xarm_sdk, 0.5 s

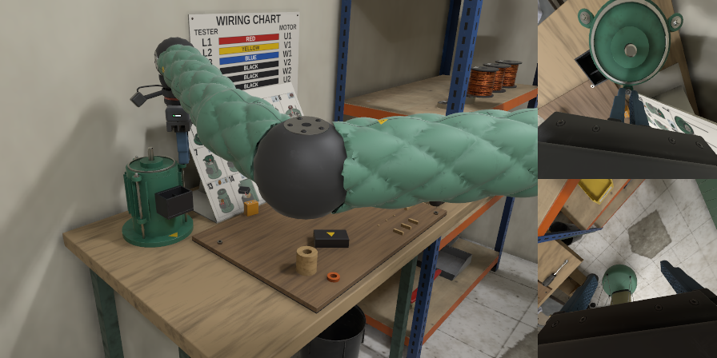R 686 -277 1133, 0 0 -100, 0 -100 0, 110. L 627 874 974, 0 0 -100, 98 -22 0, 9. Base. Camera -301 958 1296, 89 -27 -38, -29 -96 0
right.set_servo_cartesian([685.7, -276.5, 1133.3, 179.9, 0.1, 0.0])
right.set_gripper_position(850)
left.set_servo_cartesian([626.9, 874.2, 973.5, 179.9, 0.2, 77.4])
left.set_gripper_position(71)
base.move(0.0, 0.0, 0.0)

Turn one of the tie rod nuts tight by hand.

right.set_servo_cartesian([686.0, -276.0, 1133.3, 179.9, 0.1, 0.0])
left.set_servo_cartesian([627.9, 876.0, 973.3, 179.8, 0.0, 92.9])
left.set_gripper_position(119)
base.move(0.0, 0.1, 0.0)
